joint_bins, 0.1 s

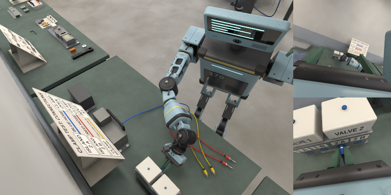R joints 104 3 -81 52 35 -74 72, 748 -72 59, 65 -21 -73, -30 -95 1, 14. L joints 73 99 33 142 -77 63 61, 282 262 523, 93 -37 -7, -36 -92 17, 110. Torso joints 415. Base. Camera 1072 82 1025, -53 -37 -76, -53 85 -4

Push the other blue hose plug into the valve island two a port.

128 126 128 122 128 131 126 0 128 128 128 128 128 128 128 255 128 128 128 128
